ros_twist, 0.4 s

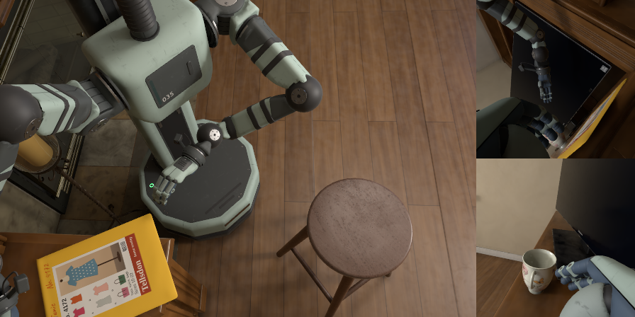R 449 -549 999, 57 30 -77, 51 -86 4, 81, tips 13 -11 103, 18 89 104, 3 90 105, -10 90 102. L 268 -202 824, 18 -77 -61, -16 59 -79, 33, tips 13 -17 104, 18 -62 105, 3 -63 105, -10 -63 102. Camera 716 -238 1768, -37 24 -90, 66 74 -8

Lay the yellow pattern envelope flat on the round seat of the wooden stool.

right_twist: {linear: {x: 0.000, y: 0.000, z: 0.000}, angular: {x: 0.00, y: 0.00, z: 0.00}}
right_gripper: {position: 0.081}
right_thumb: {thumb_x: 0.000, thumb_y: 0.000, thumb_z: 0.000}
right_index: {index_x: 0.000, index_y: 0.000, index_z: 0.000}
right_middle: {middle_x: 0.000, middle_y: 0.000, middle_z: 0.000}
right_ring: {ring_x: 0.000, ring_y: 0.000, ring_z: 0.000}
left_twist: {linear: {x: 0.014, y: -0.097, z: -0.039}, angular: {x: -0.31, y: -0.14, z: 0.12}}
left_gripper: {position: 0.024}
left_thumb: {thumb_x: 0.000, thumb_y: -0.016, thumb_z: 0.000}
left_index: {index_x: 0.000, index_y: 0.015, index_z: 0.000}
left_middle: {middle_x: 0.000, middle_y: 0.017, middle_z: 0.000}
left_ring: {ring_x: 0.000, ring_y: 0.011, ring_z: 0.000}
